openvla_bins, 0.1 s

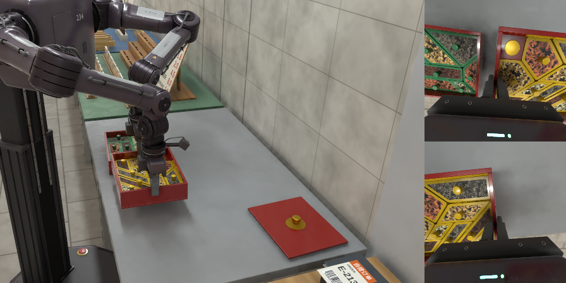R -168 141 1256, -4 89 44, 31 43 -84, 7. L -242 39 1457, -4 90 44, 31 43 -84, 7. Base. Camera 795, 4 -90 -44

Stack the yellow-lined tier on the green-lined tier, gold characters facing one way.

126 123 126 128 131 129 0 128 123 127 128 131 129 0 128 128 128
